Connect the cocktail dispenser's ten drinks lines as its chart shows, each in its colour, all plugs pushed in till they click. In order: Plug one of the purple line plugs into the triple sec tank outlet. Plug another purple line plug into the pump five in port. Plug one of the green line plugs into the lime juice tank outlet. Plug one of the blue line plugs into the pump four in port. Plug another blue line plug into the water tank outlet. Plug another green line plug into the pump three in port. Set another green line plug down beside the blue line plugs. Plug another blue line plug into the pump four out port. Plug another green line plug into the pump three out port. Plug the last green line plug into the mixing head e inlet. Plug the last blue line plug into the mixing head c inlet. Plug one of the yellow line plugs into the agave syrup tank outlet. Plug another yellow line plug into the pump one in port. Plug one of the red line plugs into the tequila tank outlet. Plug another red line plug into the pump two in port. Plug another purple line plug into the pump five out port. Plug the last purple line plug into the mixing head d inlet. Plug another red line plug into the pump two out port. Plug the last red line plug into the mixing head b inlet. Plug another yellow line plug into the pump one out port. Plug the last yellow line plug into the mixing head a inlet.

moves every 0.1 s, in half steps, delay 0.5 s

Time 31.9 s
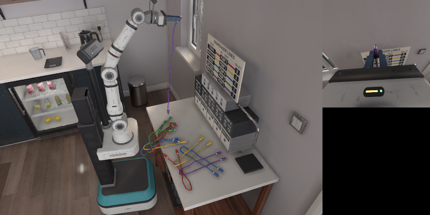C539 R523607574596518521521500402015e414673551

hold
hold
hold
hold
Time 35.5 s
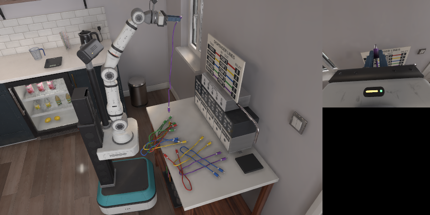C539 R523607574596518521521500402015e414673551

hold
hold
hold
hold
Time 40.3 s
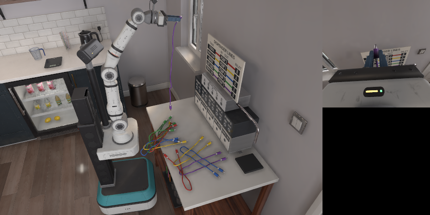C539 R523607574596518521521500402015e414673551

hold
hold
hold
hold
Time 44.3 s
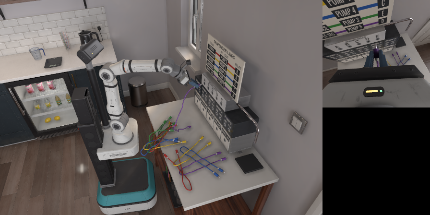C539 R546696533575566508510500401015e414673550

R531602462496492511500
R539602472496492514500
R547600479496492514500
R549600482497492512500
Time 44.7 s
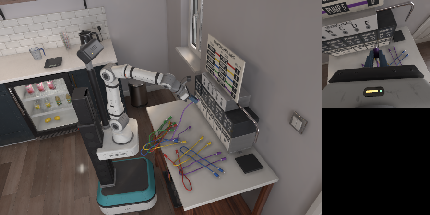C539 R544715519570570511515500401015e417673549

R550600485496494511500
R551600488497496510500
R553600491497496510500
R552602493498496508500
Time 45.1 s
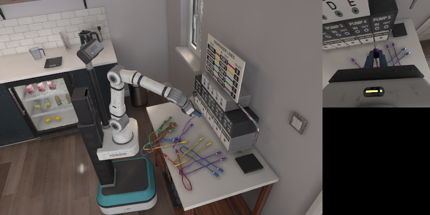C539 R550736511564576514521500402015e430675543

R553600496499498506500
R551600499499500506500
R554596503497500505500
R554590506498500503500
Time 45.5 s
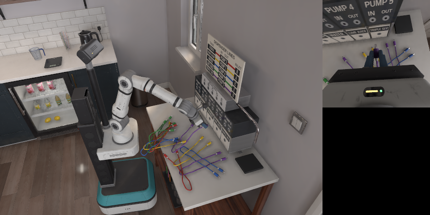C539 R560756508556581515526500403015e446680536

R552568509499500502500
R548544509
R532520509
R514508504
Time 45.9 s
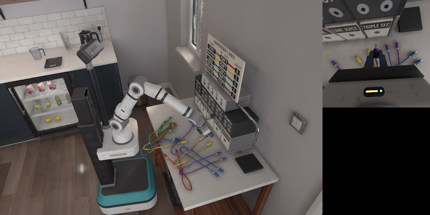C539 R571776507551585515527500404015e462689531

hold
hold
R500500500
hold
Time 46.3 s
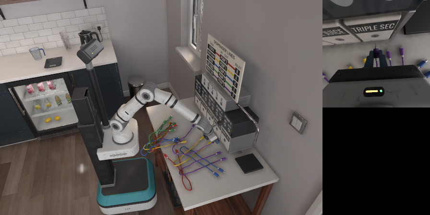C539 R581791508549586514528500404015e475698529

hold
R508496502
R516494505
R519496507
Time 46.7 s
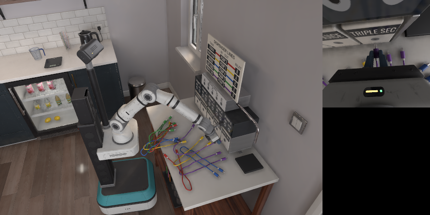C539 R583792509550586514527500404015e476699529

R515502506
R513504505
R514504504
R518502506
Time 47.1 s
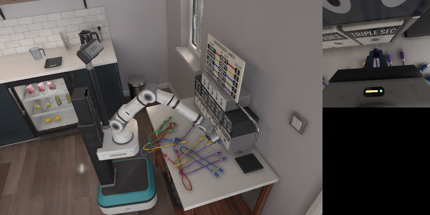C539 R584791509550586514527500404015e476699529

R524502507
R526502508
R527502509
R524502507
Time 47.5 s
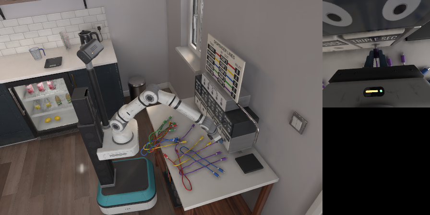C539 R587792510550586514527500404015e479701529

R518502506
R510502503
R502502501
R500502500
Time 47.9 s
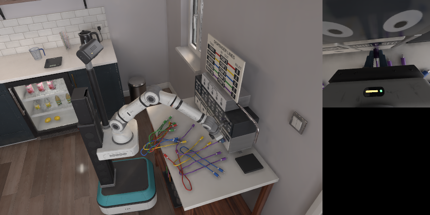C539 R590792511549586514527500404015e481703529

hold
hold
R500500500500500500513
hold
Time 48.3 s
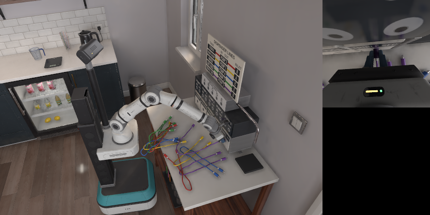C539 R590792511548586514528500404015e481704529

hold
R500500500
R492486498
R480460495
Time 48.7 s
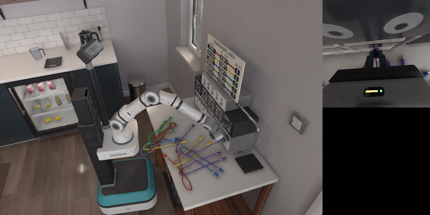C539 R590792511550586514528500404015e481703529

R459444507500494500500
R437454533499484502500
R424480560499472502500
R418502582499466502500
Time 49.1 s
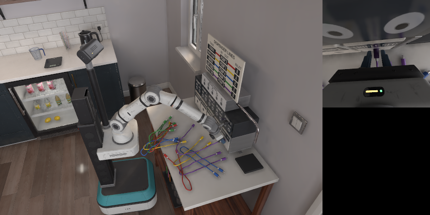C539 R590792511550586514528500404028e481703529

R416518590501462503500
R416522595501460503500
R416522595502460501500
R416522595500460500500
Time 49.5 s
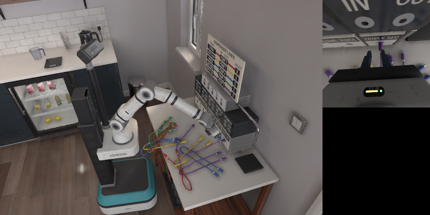C539 R581783514548586517534500406028e473696531

R418522591499462502500
R421520586501462503500
R432516574501468503500
R446514559501474503500
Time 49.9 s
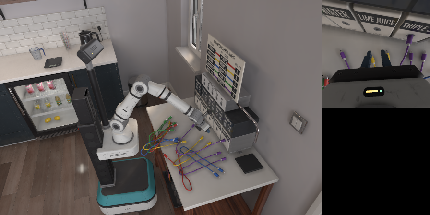C539 R565786532542586529557500418028e464689537

R464510539500482500500
R481506521
R493500508
hold
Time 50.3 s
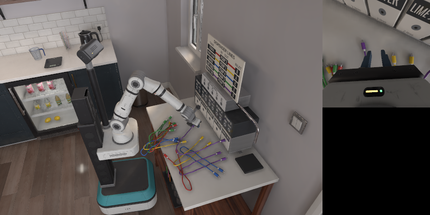C539 R549790550533586538576500435028e457684542

hold
hold
R505524512502498501500
R512548523503496499500
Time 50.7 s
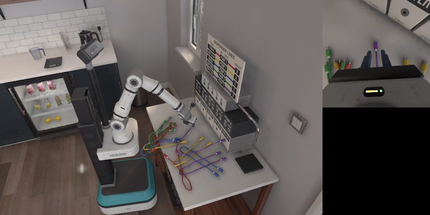C539 R542792557529587541582499443028e454683545

R515560530
R516550525
R511538520
R510530515
R506518510
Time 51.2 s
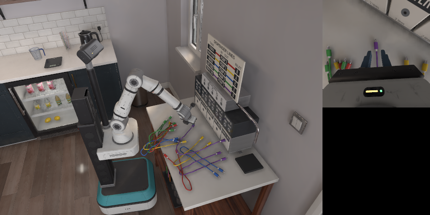C539 R542793558528586542583500444028e455683545

hold
hold
hold
hold
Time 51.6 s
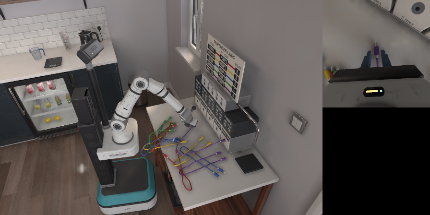C539 R546804563528586543583500445028e464687546

R498500499500500500472
hold
hold
R500498500
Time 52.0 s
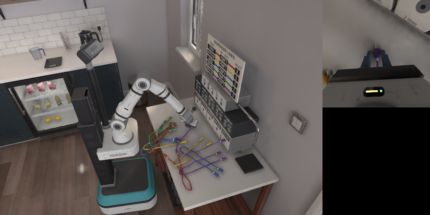C539 R546806565528586543583500445028e466689546

hold
hold
R499496497
R494474487
R490448473500502500500
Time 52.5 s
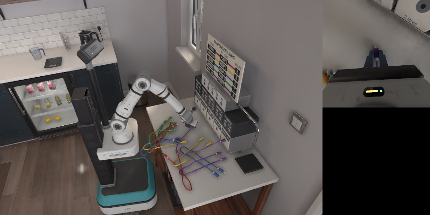C539 R546806564528586543583500445015e466689546

R496428454500510500500
R513422441500518500500
R536426429500526500500
R552432422500532500500
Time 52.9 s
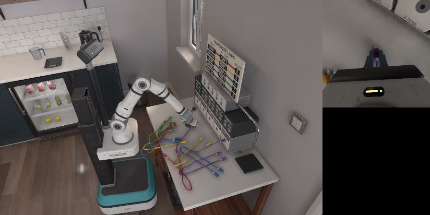C539 R546805564528586543583500445015e465688546

R560438419500536500500
R560438419500536500500
R559438418500536500500
R559438418500536500500
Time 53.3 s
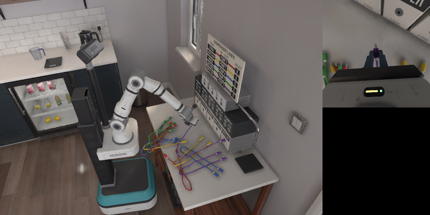C539 R547791554532586540579500438015e457684544

R559438418498536499500
R559438421498536499500
R560442424498536499500
R558450432500532500500
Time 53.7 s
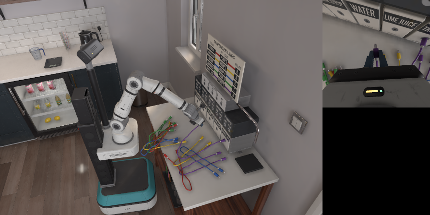C539 R558779538540586532562501421015e455683541

R557472457500522500500
R551494483500512500500
R537506500
hold
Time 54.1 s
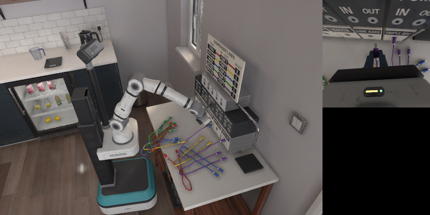C539 R570766522547586521540501408015e458685537

R502500501
hold
hold
hold
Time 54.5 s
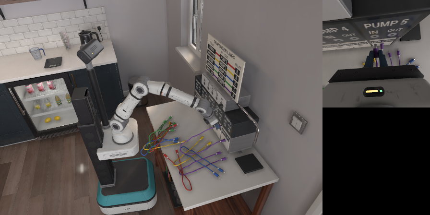C539 R580762515548586514527501404015e465690534

R500498500
hold
hold
hold
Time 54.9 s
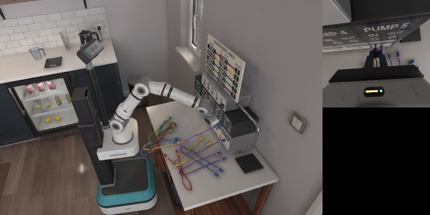C539 R581762515549586514527501404015e466691534

R505496503
R513492505
R517496507
R515502506
R513504505
R514504504
R518502506
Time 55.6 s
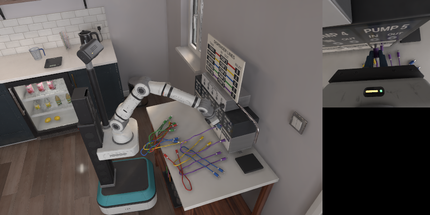C539 R582762515549586514527501404015e467691534

R522500506
R526500508
R526500508
R524500507
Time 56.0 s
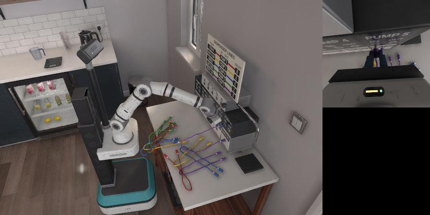C539 R585762516549586514527501404015e469692534

R516500505
R508500502
R500500500
R498500499
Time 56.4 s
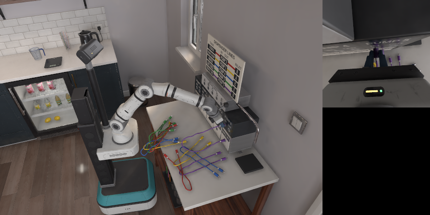C539 R588762517548587514527501404015e472694534

hold
hold
hold
hold
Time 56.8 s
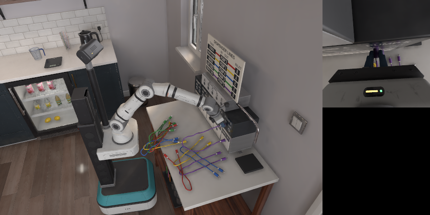C539 R588762517548587514528501404015e473695534

R498498499
R497498498
hold
hold
R498498499
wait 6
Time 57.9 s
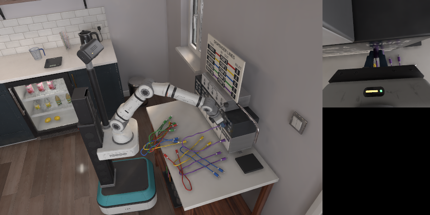C539 R588762517549586514527501404015e472694534

hold
R500500500500500500513
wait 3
R496492500
R482468494
R465448493
R435460509500502500500
R414494529500504500500
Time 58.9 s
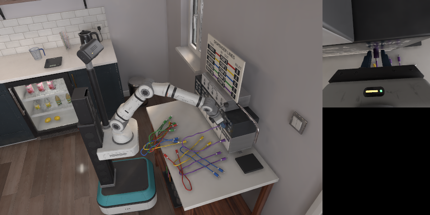C539 R588762517549586514527501404028e472694534

R402528545500506500500
R401546552499508502500
R402556554499508502500
R401556556499506502500
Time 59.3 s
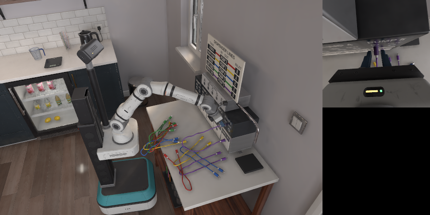C539 R585757516549586514527501404028e468692535

R400556553500506500500
R402556554499506502500
R402556554499506502500
R402556554501506503500
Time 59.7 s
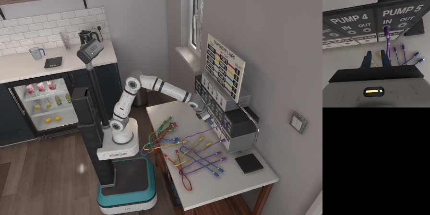C539 R567760524550586512523500403028e452682540

R401556552502506501500
R403554553500506500500
R406552552499506502500
R415548548499506502500
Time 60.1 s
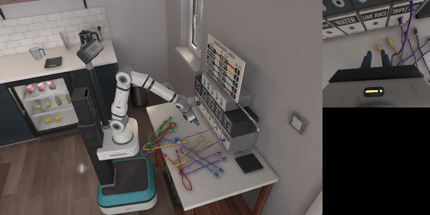C539 R547771535550586509519500402028e438677546

R430540538
R448530530502502501500
R469518517502502501500
R487508506
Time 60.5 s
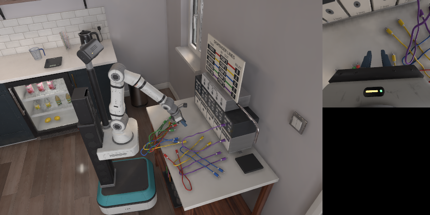C539 R528782546550586507514500401028e426674549

hold
hold
hold
hold
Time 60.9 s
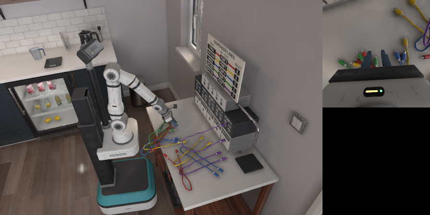C539 R513791554550586505511499401028e419673551

hold
R501500503
hold
hold
hold
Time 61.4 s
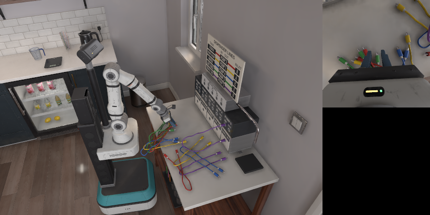C539 R512792555550586505510500401028e418673551

B499500500
B491500500
B479500500
B469500500
R498498499 B468500500
B475500500
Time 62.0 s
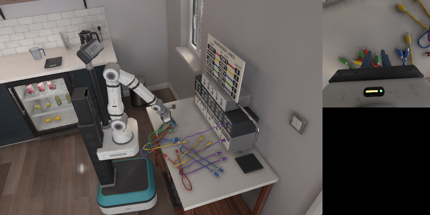C539 R512792555550586505510500401028e419673551

B487500500
hold
hold
hold
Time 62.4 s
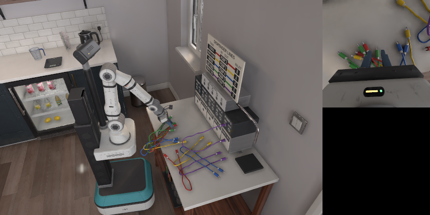C539 R505792554550586505510500401028e412673550

hold
hold
R519518499498496511500
R537536500497494521500
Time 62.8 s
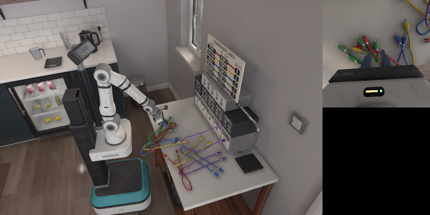C539 R499792553550586505510500401028e405673549

R543554502497494521500
R533554503
R521548503500500504500
R518536501
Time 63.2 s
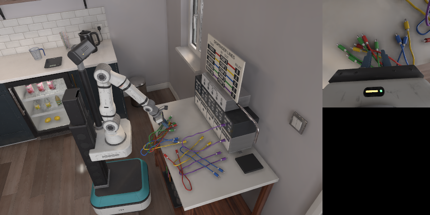C539 R498792553550586505510500401028e405673549

R509522501500500500500
hold
hold
hold
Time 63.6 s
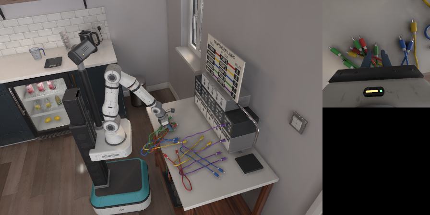C539 R505801554540592505514500401028e422676550

hold
R504504500498500499494
R504498500
R505498499
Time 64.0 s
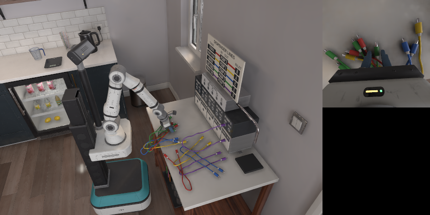C539 R507804554539592506514501401028e427677550

hold
R502504497
R501506498
R501508498
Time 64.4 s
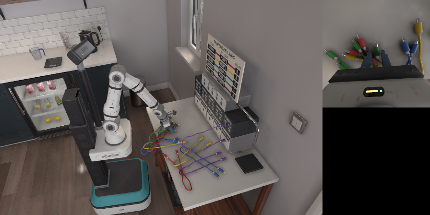C539 R507804554539592506514501401026e427677550

R501512498
hold
hold
hold
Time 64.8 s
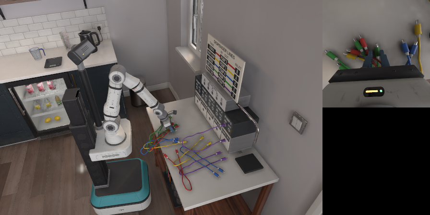C539 R508804554539592506514500401022e427677550

hold
hold
hold
R501508498
